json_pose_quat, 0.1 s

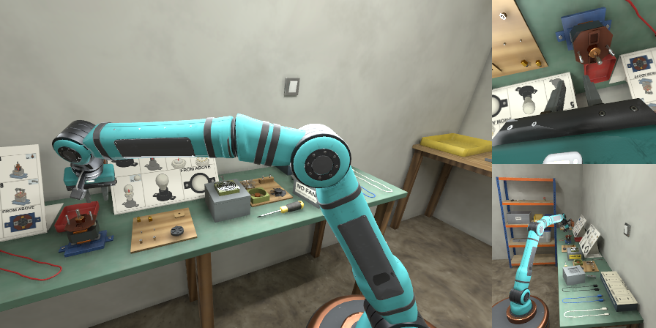R 802 549 152, 44 -7 -89, 29 96 7, 34. Camera 63 644 521, 66 -65 -39, -69 -72 2
{"arm": {"position": [0.802, 0.549, 0.152], "rotation": [0.230, 0.150, 0.962, -0.001], "gripper": 0.034}}

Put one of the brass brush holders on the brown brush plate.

{"arm": {"position": [0.796, 0.486, 0.093], "rotation": [0.233, 0.122, 0.965, -0.004], "gripper": 0.023}}
